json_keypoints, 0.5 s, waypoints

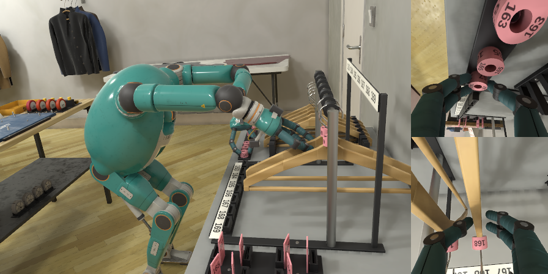R 743 -547 193, 82 8 -57, -9 100 2, 20, tips 0 -19 146, 12 19 146, -12 18 146. L 495 -121 0, 15 -52 -84, 96 29 0, 24, tips 0 20 144, 12 -21 146, -12 -21 146. Base. Camera 752 -1447 547, -28 90 -33, 96 26 -10
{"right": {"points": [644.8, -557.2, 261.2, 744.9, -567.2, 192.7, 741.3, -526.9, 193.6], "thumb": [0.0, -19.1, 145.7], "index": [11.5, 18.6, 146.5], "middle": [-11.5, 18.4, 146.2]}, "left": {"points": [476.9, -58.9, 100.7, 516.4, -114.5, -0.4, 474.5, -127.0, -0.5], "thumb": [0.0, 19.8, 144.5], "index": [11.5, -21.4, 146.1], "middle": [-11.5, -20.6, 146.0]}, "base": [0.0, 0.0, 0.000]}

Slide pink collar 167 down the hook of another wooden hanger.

{"right": {"points": [630.3, -555.1, 280.1, 730.4, -565.2, 211.6, 726.8, -524.6, 212.5], "thumb": [0.0, -19.4, 145.7], "index": [11.5, 18.9, 146.7], "middle": [-11.5, 17.9, 146.1]}, "left": {"points": [476.9, -58.9, 102.6, 509.4, -116.6, 1.5, 481.5, -125.0, 1.5], "thumb": [0.0, 4.0, 138.8], "index": [11.5, -7.4, 142.1], "middle": [-11.5, -7.5, 142.0]}, "base": [-0.1, -0.2, 0.000]}
